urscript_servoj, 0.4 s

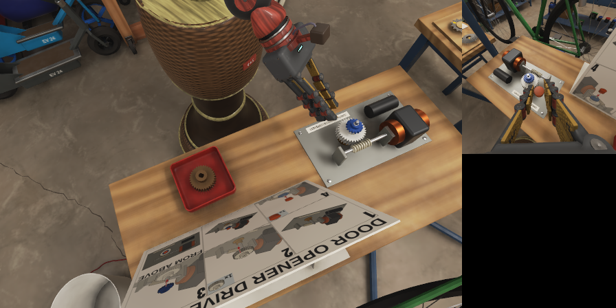R joints 26 -17 58 114 117 28 31, 511 -100 142, 69 14 -71, 21 -98 1, 24. Torso joints 264. Camera 601 -447 643, -31 24 -92, 73 68 -7
servoj([0.4475, -0.3049, 1.0203, 1.9974, 2.0344, 0.4926, 0.5453])
rq_move(209)
set_torso([0.264])

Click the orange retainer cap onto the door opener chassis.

servoj([0.3310, -0.1874, 0.9786, 1.8926, 1.9885, 0.4877, 0.6024])
rq_move(255)
